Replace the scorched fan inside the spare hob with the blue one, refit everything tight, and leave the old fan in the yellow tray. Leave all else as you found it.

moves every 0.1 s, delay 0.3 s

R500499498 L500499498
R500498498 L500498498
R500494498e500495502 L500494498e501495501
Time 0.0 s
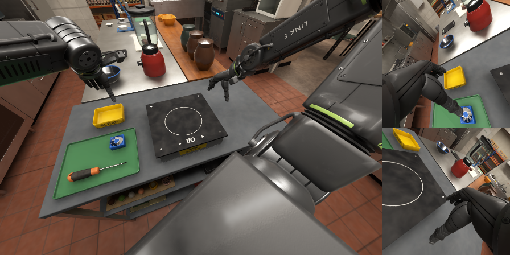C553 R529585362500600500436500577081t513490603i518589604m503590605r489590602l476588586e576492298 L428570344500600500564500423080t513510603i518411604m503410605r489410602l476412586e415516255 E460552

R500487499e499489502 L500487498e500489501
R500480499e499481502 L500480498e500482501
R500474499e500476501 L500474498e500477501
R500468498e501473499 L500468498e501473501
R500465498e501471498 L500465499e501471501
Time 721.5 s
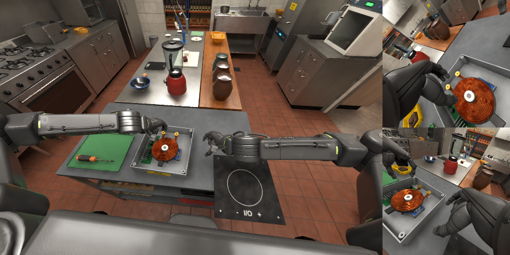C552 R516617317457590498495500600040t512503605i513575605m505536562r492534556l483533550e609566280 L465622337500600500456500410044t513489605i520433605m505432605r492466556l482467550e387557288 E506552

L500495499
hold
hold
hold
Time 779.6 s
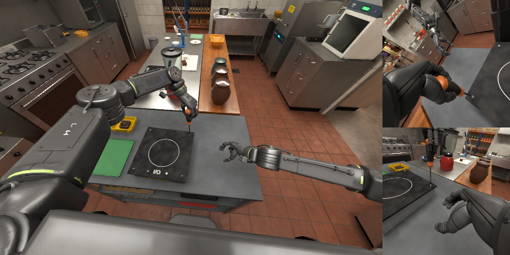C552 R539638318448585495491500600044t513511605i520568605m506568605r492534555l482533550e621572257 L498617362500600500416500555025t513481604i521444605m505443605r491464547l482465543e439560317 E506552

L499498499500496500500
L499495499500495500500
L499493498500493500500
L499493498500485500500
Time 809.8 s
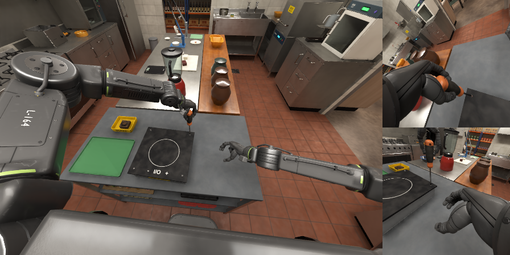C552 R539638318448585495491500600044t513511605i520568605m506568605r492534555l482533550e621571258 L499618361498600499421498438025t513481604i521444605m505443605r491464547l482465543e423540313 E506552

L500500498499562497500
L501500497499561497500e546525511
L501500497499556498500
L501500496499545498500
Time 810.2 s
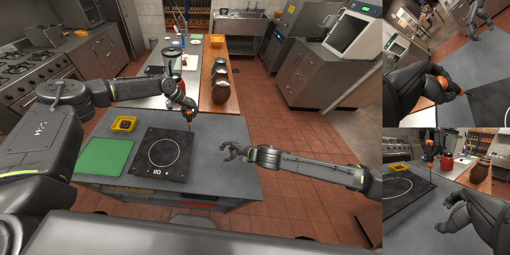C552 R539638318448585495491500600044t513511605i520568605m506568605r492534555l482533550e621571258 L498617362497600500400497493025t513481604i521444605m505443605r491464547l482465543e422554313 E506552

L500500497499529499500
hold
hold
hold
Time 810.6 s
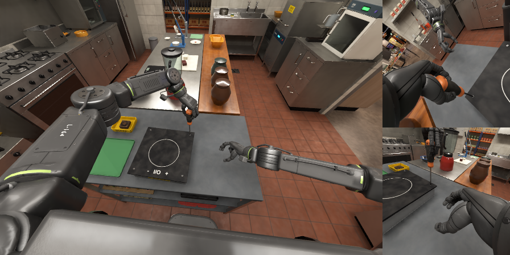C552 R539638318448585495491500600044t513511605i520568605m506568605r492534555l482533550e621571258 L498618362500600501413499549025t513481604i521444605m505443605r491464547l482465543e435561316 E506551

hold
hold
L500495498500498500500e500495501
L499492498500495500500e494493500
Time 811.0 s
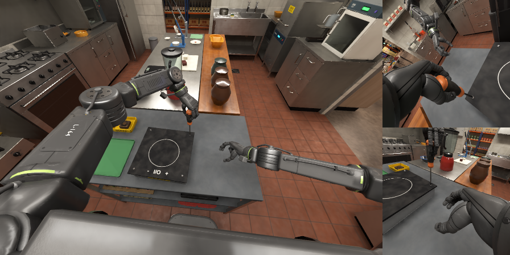C552 R539638318448585495491500600044t513511605i520568605m506568605r492534555l482533550e621571258 L499618362500600500417500556025t513481604i521444605m505443605r491464547l482465543e440561317 E506552

L499492498500486499500e483492499
L499494498500474499500
L499496498500457500500
L498498498500443500500e453482489
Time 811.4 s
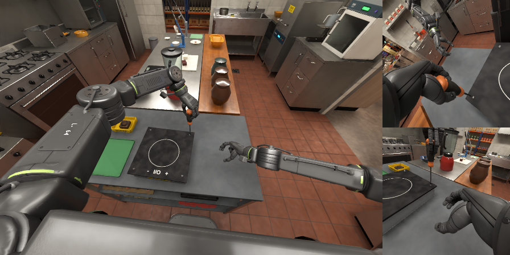C552 R539638318448585495491500600044t513511605i520568605m506568605r492534555l482533550e621571258 L499616361499600500415500553025t513481604i521443605m505442605r491464547l482465543e439560317 E506551

L498498498500436500500
L500498497501435498500e475456492
L501498497501440497500e496441495
L501498496501447497500e511440497
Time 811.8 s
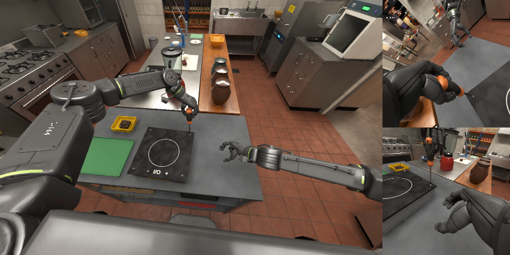C552 R539637318448585495491500600044t513511605i520568605m506568605r492534555l482533550e621571257 L498616362497600500400497508025t513481604i521443605m505442605r491464547l482465543e428556315 E506552

L500498496500452497500t502480494i498510497m501509497e514459499
L500498496499451498500e506488500
L500498498500443498500e508508504
L500498500502434499500
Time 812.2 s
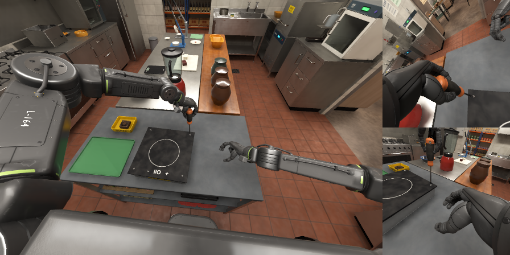C552 R539638318448585495491500600044t513511605i520568605m506568605r492534555l482533550e621571258 L499616362498600500416498446025t513481604i521443605m505442605r491464547l482465543e423540313 E506552

L500497502503428499500e530511510
L501496502503426499500e545504511
L501497500502425500500e559494509
L501498499502425501500e569492506
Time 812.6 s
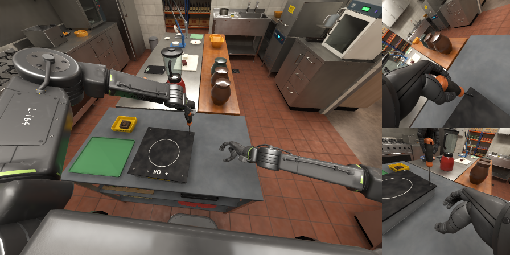C552 R539638318448585495491500600044t513511605i520568605m506568605r492534555l482533550e621571258 L499616361499600498464497407025t513481604i520443605m506442605r491464547l482465543e426538313 E506552

L500498498501425502500e577487500
L500498497501429502500e578489495
L500497497501440501500e569488490
L500497497501455501500e556492489
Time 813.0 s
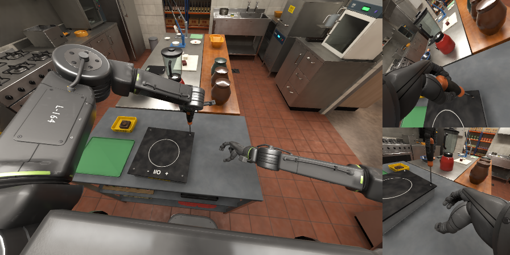C552 R539638318448585495491500600044t513511605i520568605m506568605r492534555l482533550e621571258 L499616362501600499543499410025t513481604i520443605m506442605r491464547l482465543e441538316 E506551

L500496498500473500500
L500497498500486500500
hold
L499499499
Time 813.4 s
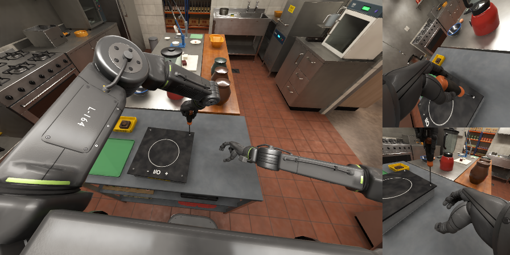C552 R539638318448585495491500600044t513511605i520568605m506568605r492534555l482533550e621571258 L498616361500600500588500453025t513481604i520443605m506442605r491464547l482465543e463534314 E506552

hold
hold
hold
L499500498
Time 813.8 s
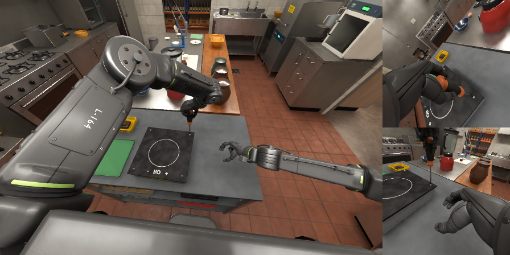C552 R539638318448585495491500600044t513511605i520568605m506568605r492534555l482533550e621571258 L499616361500600500592500460025t513481604i520443605m506442605r491464547l482465543e467533313 E506552

L498502498
L498505498500501500500
L498506498500505500500e496507503
L498505499500511500500e489506504
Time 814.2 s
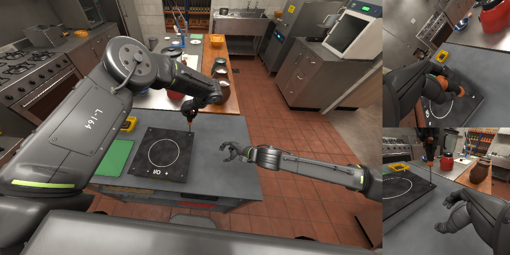C552 R539638318448585495491500600044t513511605i520568605m506568605r492534555l482533550e621571258 L499616361500600500592500460025t513481604i520443605m506442605r491464547l482465543e467533313 E506552

L498503499500521499500e482501505
L498501500500532499500e473498505
L498500500500544499500
L498501500500553500500t503480494e455496504
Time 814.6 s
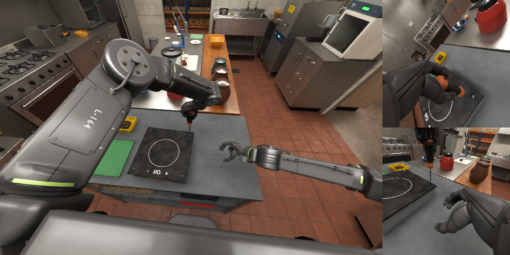C552 R539638318448585495491500600044t513511605i520568605m506568605r492534555l482533550e621571258 L499618361500600500589500454025t513481604i520443605m506442605r491464547l482465543e466535314 E506551

L498501499500559500500e444503504
L499500499500562500500e437513503
L499500498500562499500e435515499
L499500499500562499500e440518496
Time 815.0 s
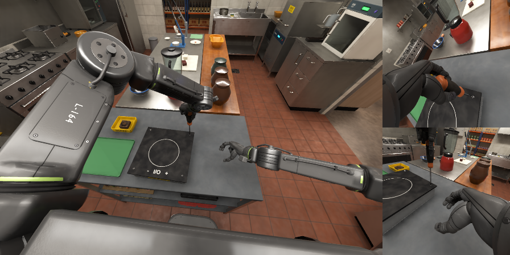C552 R539638318448585495491500600044t513511605i520568605m506568605r492534555l482533550e621571258 L498618362500600500557500418025t514481604i520443605m506442605r491464547l482465543e456533315 E506552

L498500499501563499500
L498500499501562499500e456512492
L498501498500559499500
L498501498500555499500
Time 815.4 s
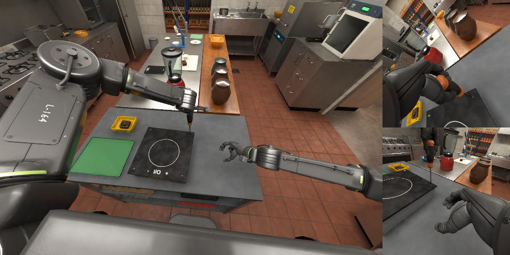C552 R539638318448585495491500600044t513511605i520568605m506568605r492534555l482533550e621571258 L499618362499600499493499400025t515481604i520443605m506442605r491464547l482465543e437536316 E506551

L499500500501552499500e485512497
L499500502501549498500e482533498
L499500502501549498500
L498500501500552498500t500480494
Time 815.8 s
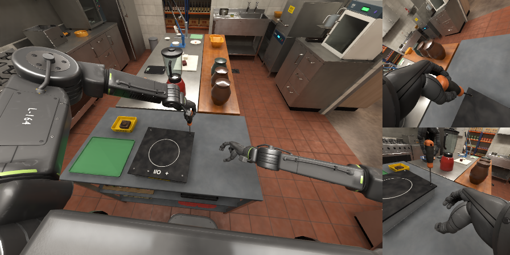C552 R539638318448585495491500600044t513511605i520568605m506568605r492534555l482533550e621571258 L499618361498600498434497425025t515481604i520443605m506443605r491464547l482465543e426538314 E506551

L498500499500557498500
L499500498499561498500
L500500497499562497500
L501500497499558497500
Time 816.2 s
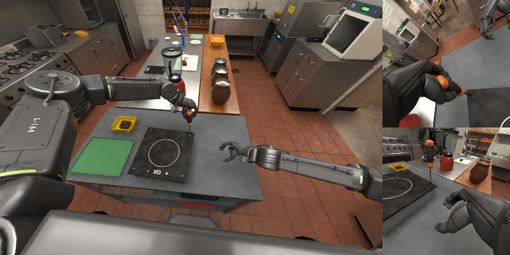C552 R539638318448585495491500600044t513511605i520568605m506568605r492534555l482533550e621572258 L499618362497600500405497470025t515481604i520443605m506443605r491464547l482465543e421549313 E506551

L501500497499551498500e553509510
L501500497499536499500
L500499497
hold
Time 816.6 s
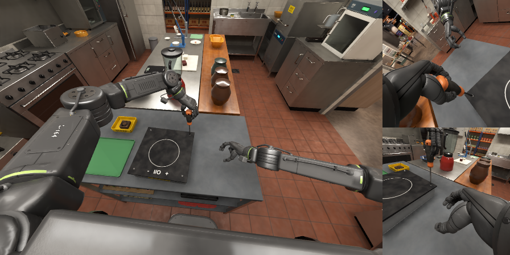C552 R539638318448585495491500600044t513511605i520568605m506568605r492534555l482533550e621571258 L498618362499600501406499534025t514481604i520443605m506443605r491464547l482465543e430560315 E506551

hold
hold
hold
L499496499500499500500
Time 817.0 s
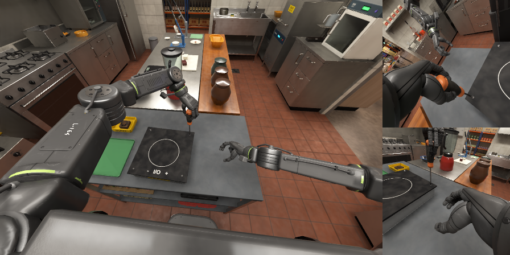C552 R539638318448585495491500600044t513511605i520568605m506568605r492534555l482533550e621571258 L499617362500600500417499556025t514481604i520443605m506443605r491464547l482465543e440560317 E506552

L499492499500495500500
L499492499500486499500
L499494498500474499500
L499497498500457500500e457488491
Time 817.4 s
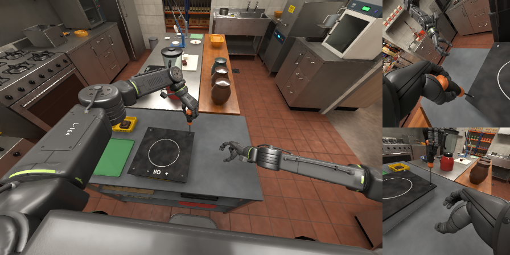C552 R539638318448585495491500600044t513511605i520568605m506568605r492534555l482533550e621571258 L499617362499600500417499555025t514481604i520443605m506442605r491464547l482465543e440560317 E506552

L498498498500443500500
L498499497500436500500
L500498497501435498500e473457491
L501498496501440498500
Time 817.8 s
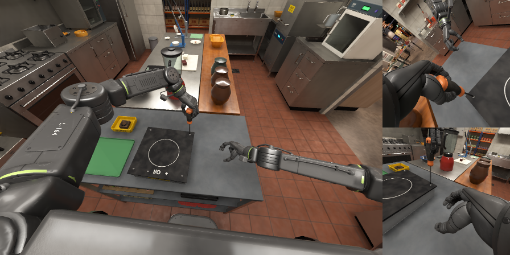C552 R539637318448585495491500600044t513511605i520568605m506568605r492534555l482533550e621571257 L499615362498600500404498527025t514481604i520443605m506442605r491464547l482465543e432558316 E506551

L501498496501446497500e508447498
L501498495500451497500e510465499
L500498496499449498500e508488501
L500498498500441498500e511503504
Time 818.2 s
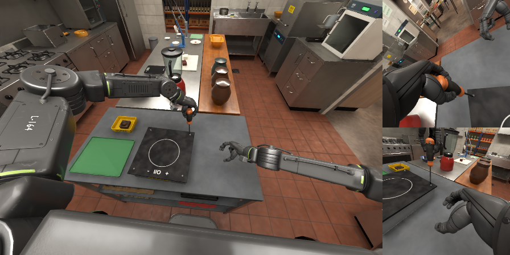C552 R539638318448585495490500600044t513511605i520568605m506568605r492534555l482533550e622571258 L499616362497600500409497458025t514481604i520443605m506442605r491464547l482465543e422546313 E506551

L500497501502433499500
L500497502503428499500e535509511
L501497501503426500500e547502511
L501498500502425500500e561493509
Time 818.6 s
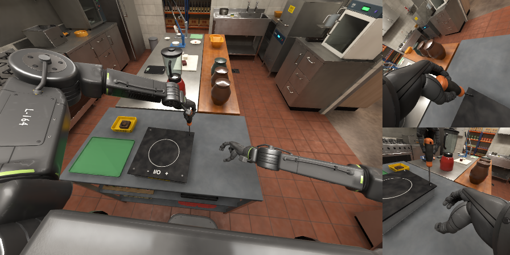C552 R539638318448585495491500600044t513511605i520568605m506568605r492534555l482533550e621571258 L498616360498600497448497415025t514481604i520443605m506442605r491464547l482465543e424538313 E506551

L500498499502425501500e573486505
L499498498501425502500t500480494i499509498m499509497e580483499
L499497498501430502500e576487494
L500497498501440501500e567491490
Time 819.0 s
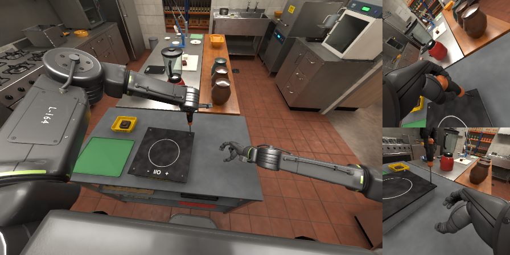C552 R539638318448585495491500600044t513511605i520568605m506568605r492534555l482533550e621571258 L499616361501600498525498403025t514481604i520443605m506442605r491464547l482465543e437539316 E506551

L501496498501456501500e552494489
L501496498501474500500
L500497498
hold
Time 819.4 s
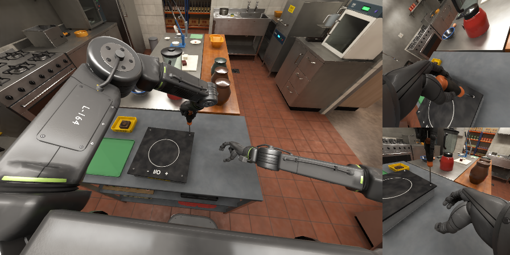C552 R539638318448585495491500600044t513511605i520568605m506568605r492534555l482533550e621571258 L498616361500600499584499445025t513481604i521443605m505442606r491464547l482465543e459534315 E506551

hold
hold
hold
L498500499
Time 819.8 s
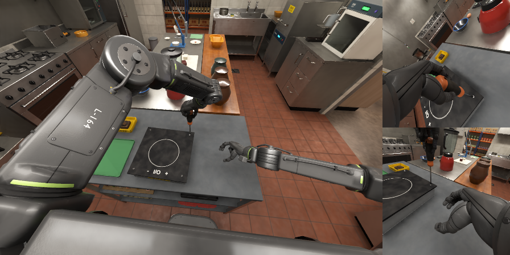C552 R539638318448585495491500600044t513511605i520568605m506568605r492534555l482533550e621571258 L499616361500600500591500459025t512481604i521443605m505442606r491464547l482465543e467533313 E506552

L497500499499499500500
L497502499
L497505499500500500500t502480494i498510497m500510496
L498506499500505500500
L499505499500510500500e492507504
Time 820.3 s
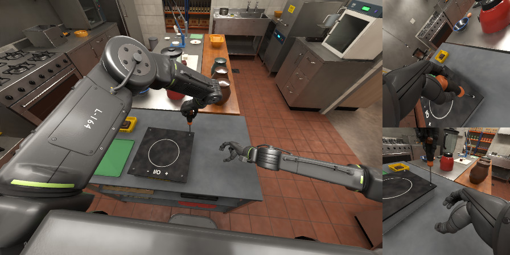C552 R539638318448585495491500600044t513511605i520568605m506568605r492534555l482533550e621571258 L499616361500600500592500460025t512481604i521443605m505442606r491464547l482465543e467533313 E506552

L499503499500521500500e484501504
L498501499500532500500
L498501499500544500500e469490503
L498501498500553500500e454497505
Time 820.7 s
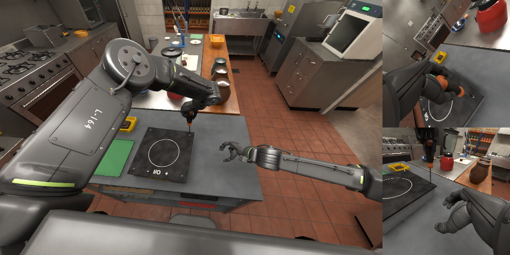C552 R539638318448585495491500600044t513511605i520568605m506568605r492534555l482533550e621571258 L498618361500600499589500454025t513481604i521443605m506442605r491464547l482465543e466534314 E506552

L499501498500559499500e440509506
L500501498500562499500e433517504
L499500499500562499500
L499500499501563499500t503480494m499510497e443514496
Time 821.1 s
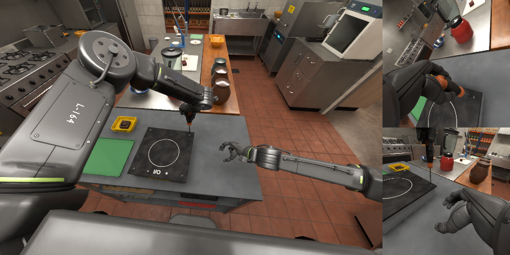C552 R539638318448585495491500600044t513511605i520568605m506568605r492534555l482533550e621571258 L498618362499600499558500418025t513481604i521443605m506442605r491464547l482465543e456532315 E506552

L499500499501563499500e447514493
L499500498501562499500
L498501498500559499500e466511493
L498501498500556499500
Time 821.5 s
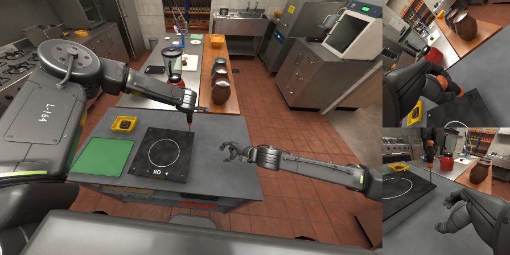C552 R539638318448585495491500600044t513511605i520568605m506568605r492534555l482533550e621571258 L499618362499600499493499400025t513481604i521443605m505442605r491464547l482465543e437536316 E506551

L498501500501553499500
L499500502501550499500
L499500503501549498500
L500500501500553498500
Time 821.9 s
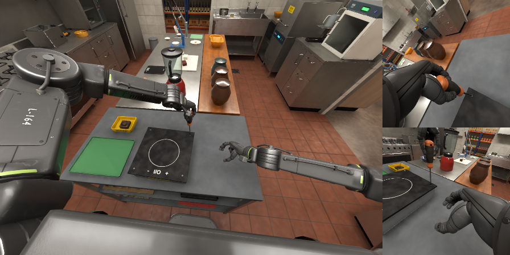C552 R539638318448585495491500600044t513511605i520568605m506568605r492534555l482533550e621571258 L499618361498600498434498425025t515481604i520443605m505443605r491464547l482465543e425538314 E506551

L499500499500558498500t500480494m500509497
L499500498499561497500e524543507
L499500497499562497500
L500500497499558497500
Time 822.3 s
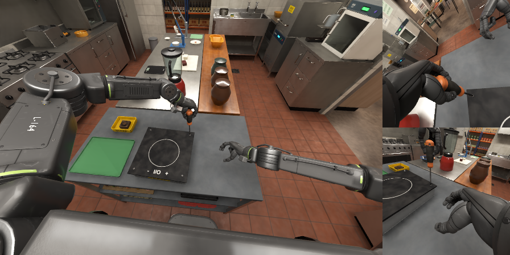C552 R539638318448585495491500600044t513511605i520568605m506568605r492534555l482533550e621571258 L498618362497600500404497471025t515481604i520443605m505443605r491464547l482465543e422547313 E506551

L501500497499550498500
L501500497499534499500
L500500497499519499500
hold
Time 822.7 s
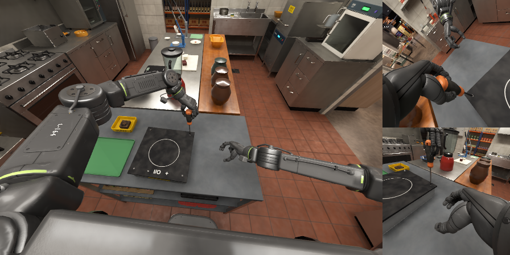C552 R539638318448585495491500600044t513511605i520568605m506568605r492534555l482533550e621571258 L498618362499600501407499535025t514481604i520443605m505443605r491464547l482465543e430559315 E506552

hold
Lt499480494
hold
hold
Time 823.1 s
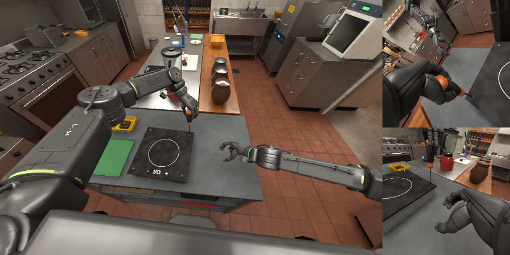C552 R539638318448585495491500600044t513511605i520568605m506568605r492534555l482533550e621571258 L498618362500600500417500556025t514481604i520443605m505443605r491464547l482465543e439561317 E506551

L499496499500498500500e501495501
L499492499500495500500
L499492498500485500500
L499494498500474500500
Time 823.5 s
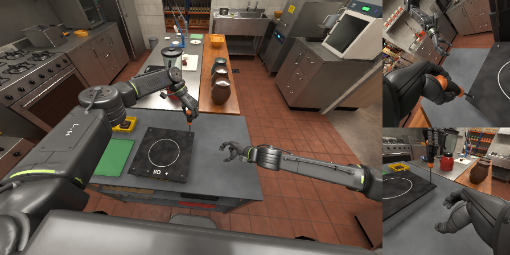C552 R539638318448585495491500600044t513511605i520568605m506568605r492534555l482533550e621571258 L499618362500600500417500556025t512481604i520443605m505442606r491464547l482465543e440561317 E506552

L499497498500457500500e457489491
L498498498501443500500
L498498498501436500500t503481495
L500497497501435498500e475457492
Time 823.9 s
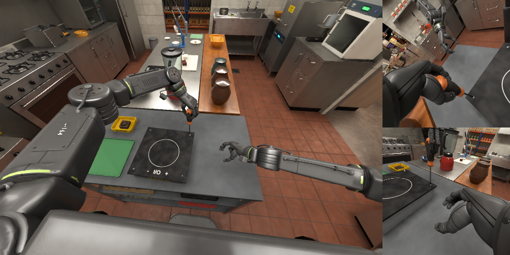C552 R539638318448585495490500600044t513511605i520568605m506568605r492534555l482533550e621571258 L498616361499600500408499540025t512480604i520443605m505442606r491464547l482465543e435559316 E506551

L501497497501440497500
L501498496500446497500
L501498496500451497500e511464499
L500498496499449498500e508489501
